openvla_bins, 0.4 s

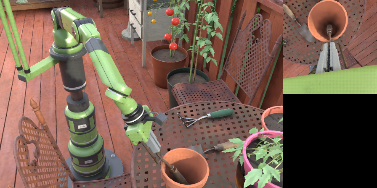R 50 172 818, 47 76 45, -19 59 -78, 5. Camera 1506, 0 -80 -60

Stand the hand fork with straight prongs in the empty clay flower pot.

128 129 129 128 128 128 49
